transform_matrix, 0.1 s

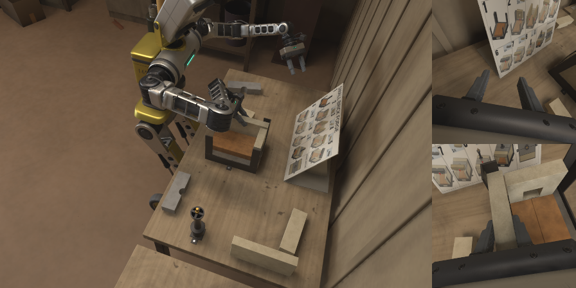R 386 -33 137, 68 0 -73, 0 -100 0, 32. L 549 290 229, 54 -54 -65, -71 -70 0, 52. Base. Camera 560 -1025 1193, -19 60 -78, 94 33 3
right matrix: 0.730 0.000 0.684 0.386 -0.001 -1.000 0.001 -0.033 0.684 -0.001 -0.730 0.137; gripper: 0.032
left matrix: 0.454 -0.710 0.538 0.549 -0.460 -0.704 -0.541 0.290 0.763 -0.002 -0.647 0.229; gripper: 0.052
base: 0.000 0.000 0.000

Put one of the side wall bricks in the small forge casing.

right matrix: 0.730 0.000 0.684 0.386 -0.001 -1.000 0.002 -0.033 0.684 -0.002 -0.730 0.137; gripper: 0.047
left matrix: 0.454 -0.710 0.538 0.549 -0.460 -0.704 -0.541 0.290 0.763 -0.002 -0.646 0.229
